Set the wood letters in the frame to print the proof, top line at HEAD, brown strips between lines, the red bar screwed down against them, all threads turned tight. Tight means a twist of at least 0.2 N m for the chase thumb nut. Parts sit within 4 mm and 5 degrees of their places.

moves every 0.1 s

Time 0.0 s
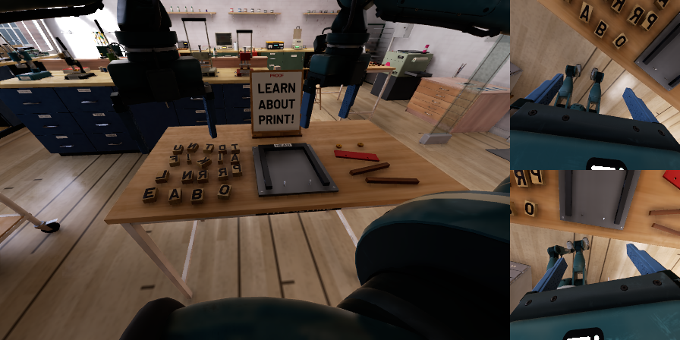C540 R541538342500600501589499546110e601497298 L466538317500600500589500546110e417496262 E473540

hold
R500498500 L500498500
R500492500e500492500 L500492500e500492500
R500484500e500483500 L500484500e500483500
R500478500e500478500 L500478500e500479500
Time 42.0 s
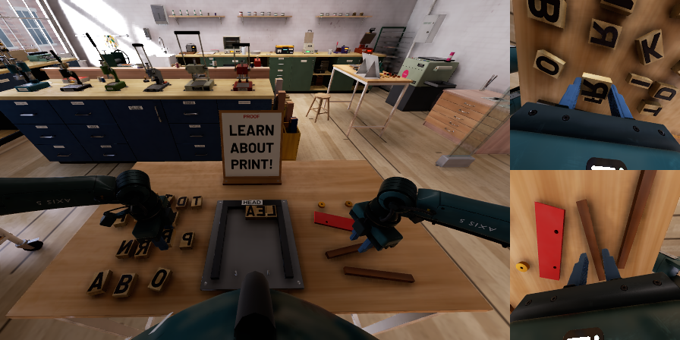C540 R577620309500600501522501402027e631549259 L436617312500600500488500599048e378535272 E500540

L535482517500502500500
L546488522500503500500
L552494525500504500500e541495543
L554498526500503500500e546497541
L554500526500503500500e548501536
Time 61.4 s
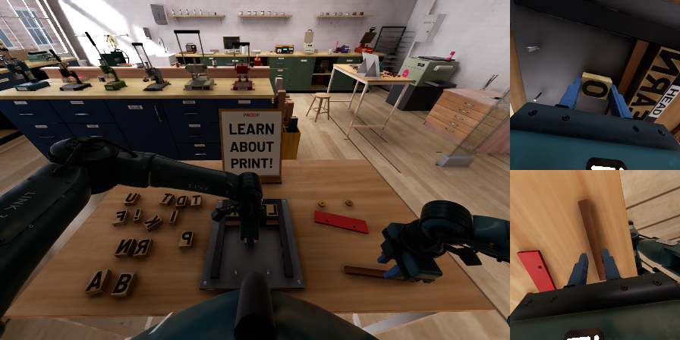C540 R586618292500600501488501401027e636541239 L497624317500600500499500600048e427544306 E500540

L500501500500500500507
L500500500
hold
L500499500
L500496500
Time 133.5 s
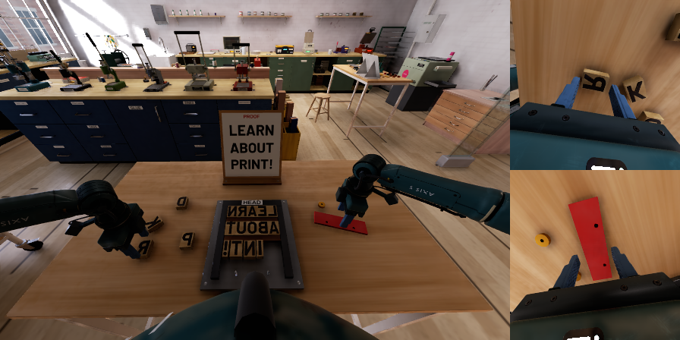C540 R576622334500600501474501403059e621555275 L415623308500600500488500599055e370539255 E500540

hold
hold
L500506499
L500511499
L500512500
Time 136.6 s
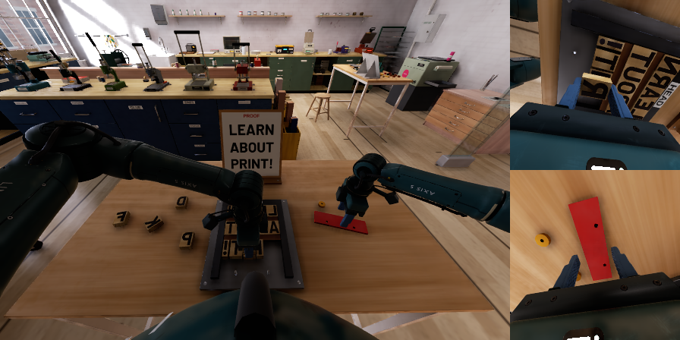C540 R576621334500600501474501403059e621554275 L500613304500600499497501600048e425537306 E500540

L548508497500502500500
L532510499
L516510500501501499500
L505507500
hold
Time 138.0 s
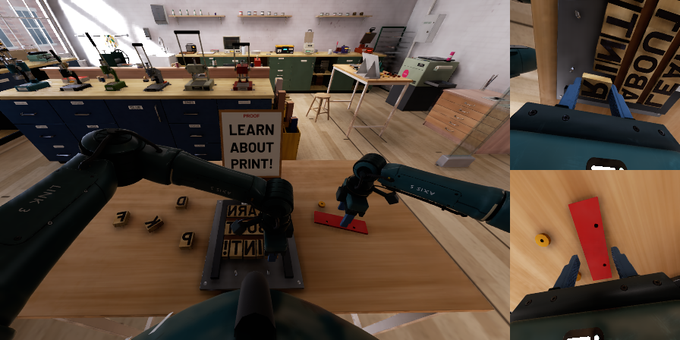C540 R576621334500600501474501403059e621554275 L512617304500600500499500600048e440541308 E500540

L501514499
L500515500
L499512500
L495508500
L492504500
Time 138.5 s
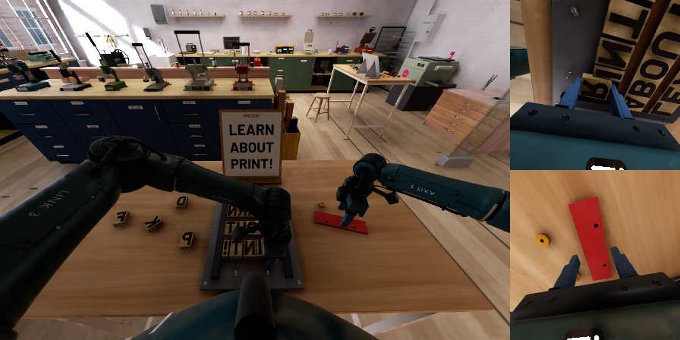C540 R576621334500600501474501403059e621554275 L511624304500600500499500600048e440545308 E500540

L491501499
L491500500
L494501500
L497503500
L499503500
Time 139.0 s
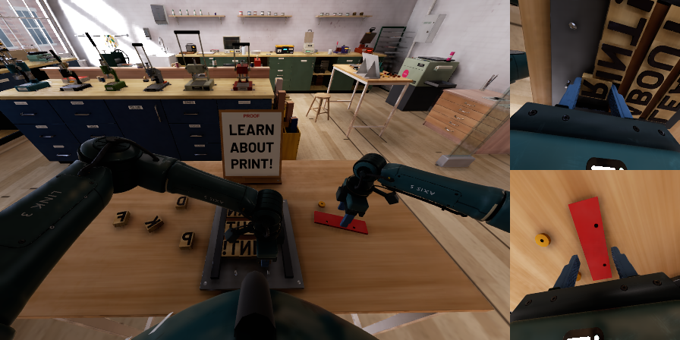C540 R576621334500600501474501403059e621554275 L507625304500600500499500600048e437545308 E500540

L500502500500500500510
L500501500500500500507
hold
hold
hold
L500496500
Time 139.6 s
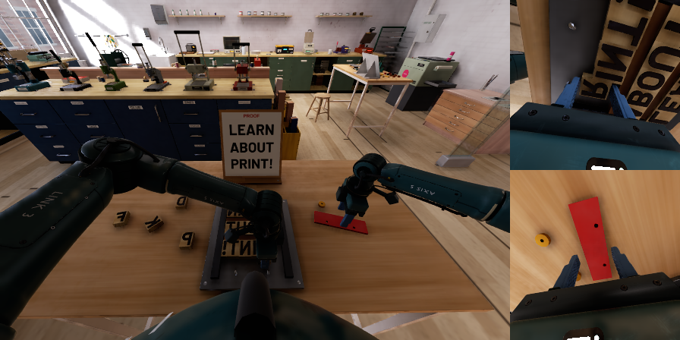C540 R576621334500600501474501403059e621554275 L507625304500600500499500600055e437545308 E500540

L500493501e500492501
L500495505
L500498508
L500499510
L500500508
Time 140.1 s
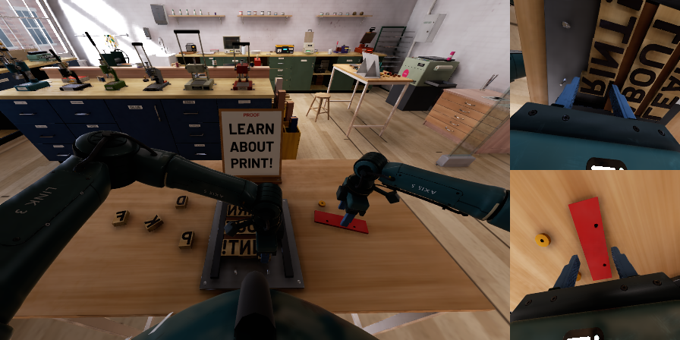C540 R576620334500600501474501403059e621554275 L507622307500600500499500600055e437542308 E500540

L500501505
L500500503
L500495501
L497490501
L486488502
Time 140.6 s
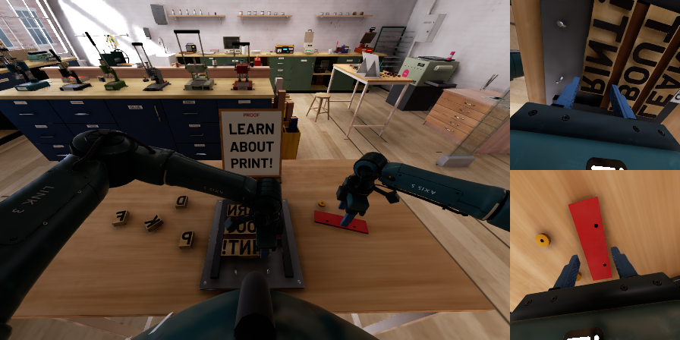C540 R576620334500600501474501403059e621554275 L506620308500600500499500600055e436541308 E500540

L473489503500499500500
L457493505
L445496507500498500500
L439498507
L438500508500498500500e446491475
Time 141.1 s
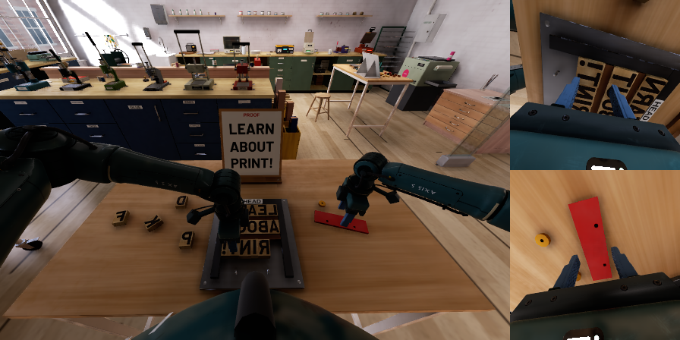C540 R576620334500600501474501403059e621554275 L482617311500600501496499600055e412537301 E500540

L438501508
L438502507499499501500
L444505507499498501500
L454507506
L470510504
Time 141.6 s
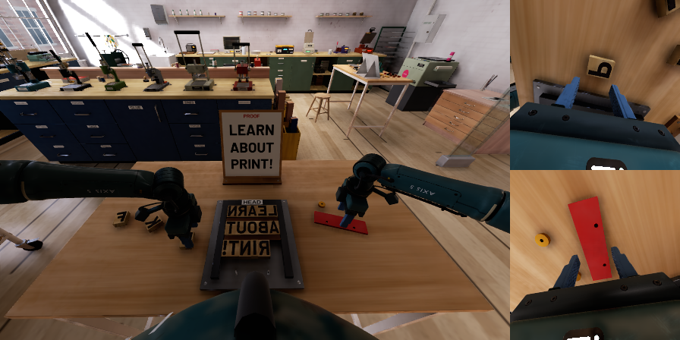C540 R576621334500600501474501403059e621554275 L450620315500600500493500600055e388537284 E500540

L484510502
L494506501
hold
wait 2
L500500500
L500501500
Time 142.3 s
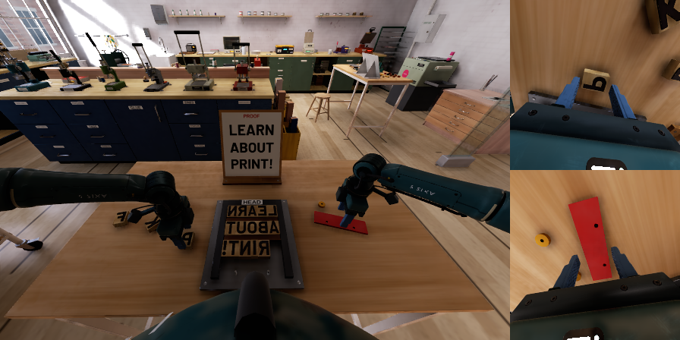C540 R576621334500600501474501403059e621554275 L446622315500600500493500600055e386538282 E500540

L501505500501499500500
L501510500
L501512500
L500511500
L500508500
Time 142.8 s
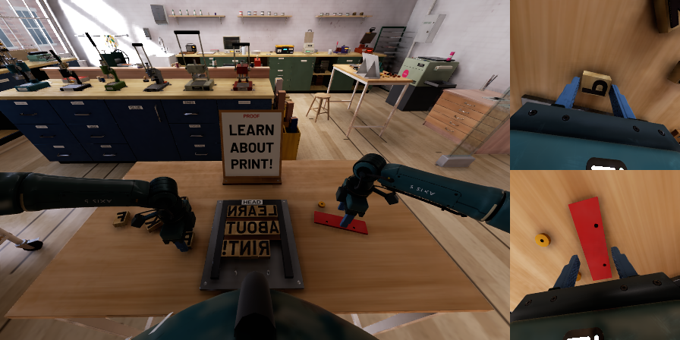C540 R576621334500600501474501403059e621554275 L446627315500600501492499600055e387540283 E500540

L500504500500500500488
L500502500
hold
hold
L500500500
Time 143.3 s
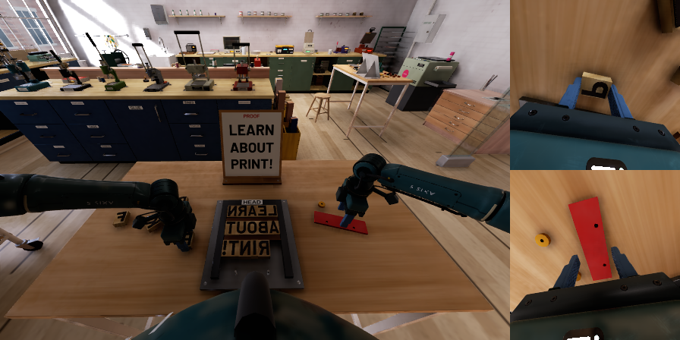C540 R576621334500600501474501403059e621554275 L446628315500600501492499600048e387541283 E500540

L500495500500500500494
L500487500
L502478500e497488498
L506472499e499484499
L518473497
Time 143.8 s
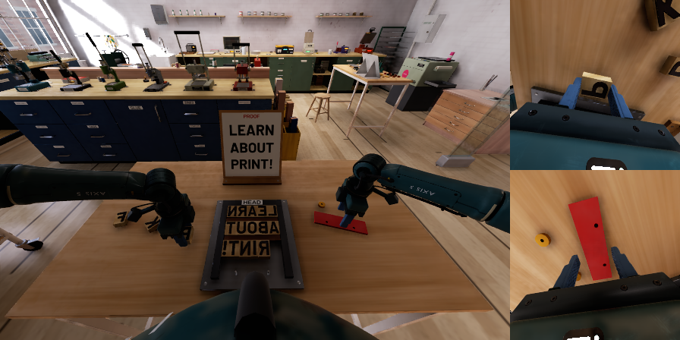C540 R576621334500600501474501403059e621554275 L448618315500600501492499600048e386536283 E500540

L532478495
L546485493500501500500
L555491491500502500500
L558497490500502500500e547499533
L558499491e548501529
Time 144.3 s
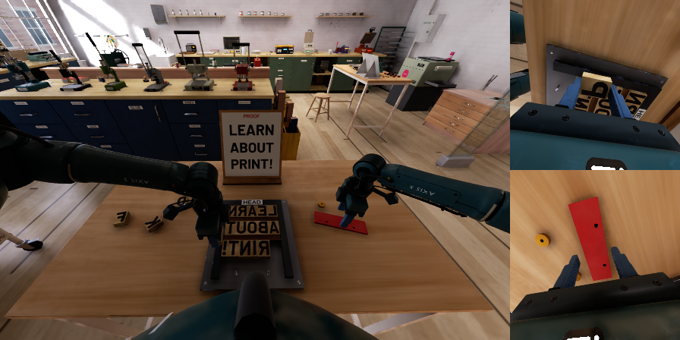C540 R576621334500600501474501403059e621554275 L476612311499600501495499600048e404534297 E500540

L558500491500501499500e552502525
L557500490499502499500
L558501490
L556503490500502500500
L550505492
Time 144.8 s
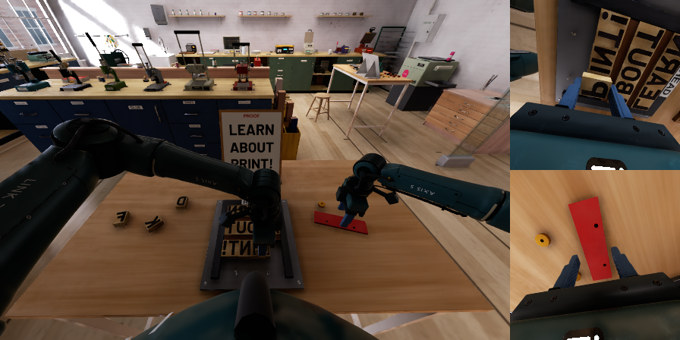C540 R576621334500600501474501403059e621554275 L508613306499600500498500600048e434536308 E500540

L541508493500501499500
L525510496
L512510498
hold
hold
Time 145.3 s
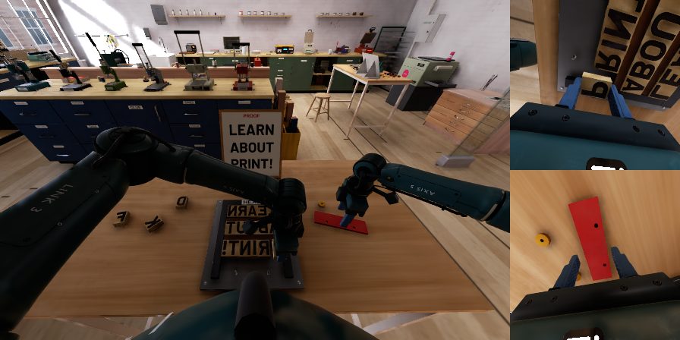C540 R576621334500600501474501403059e621554275 L518617304500600500498500600048e446541308 E500540

hold
L500506500
L501511500
L499509500
L497504501
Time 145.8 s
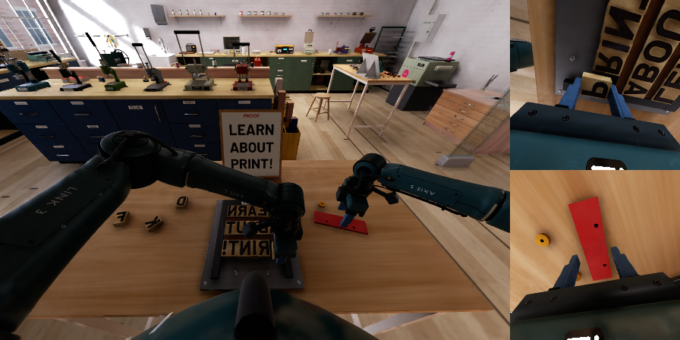C540 R576621334500600501474501403059e621554275 L517620304500600500498500600048e447542308 E500540

L496502500
L496501500
hold
R500501500
R501507499 L500503500
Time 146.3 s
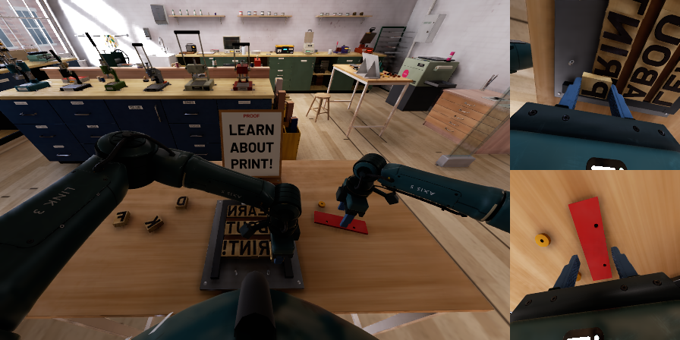C540 R576621334500600501474501403059e621554275 L516621304500600500498500600048e445543308 E500540

R502513499 L500506500
R501515499 L500508500
R500514500 L500509500
R500511500 L500507500
R500507500500500500484 L500504500500500500510
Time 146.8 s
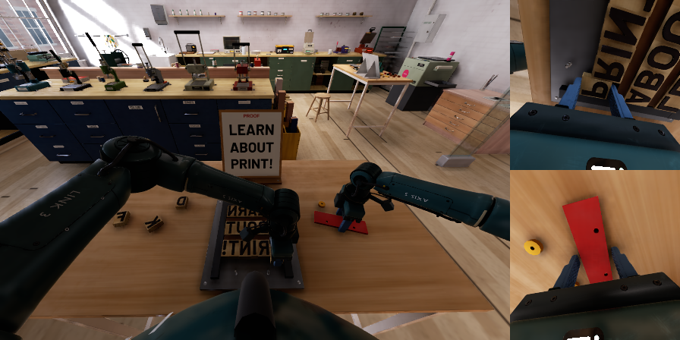C540 R576629334500600500474500403059e620557275 L516625304500600500498500600048e446545308 E500540

L500502500500500500507
hold
hold
hold
R500500500500500500493 L500497499
R500499500500500500504 L500494500
